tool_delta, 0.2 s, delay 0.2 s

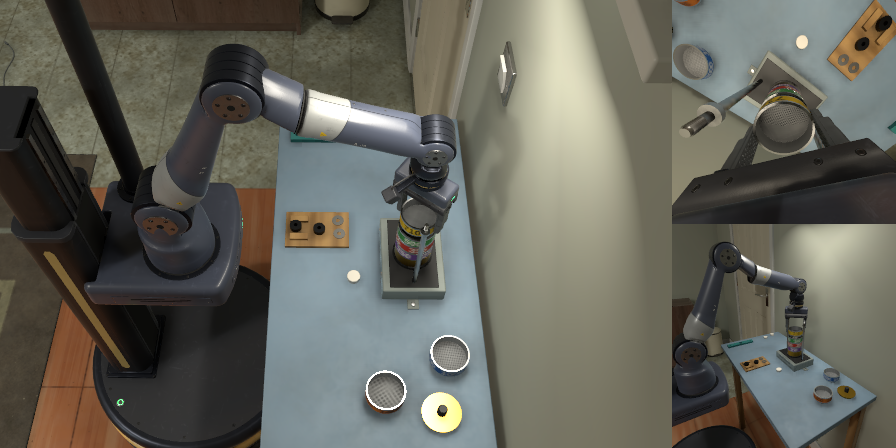R 171 1098 722, 1 100 0, -79 1 61, 75. Base. Camera 1284, 1 84 54, 100 -1 0

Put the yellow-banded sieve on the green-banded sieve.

R500500505500500500492 B500500500
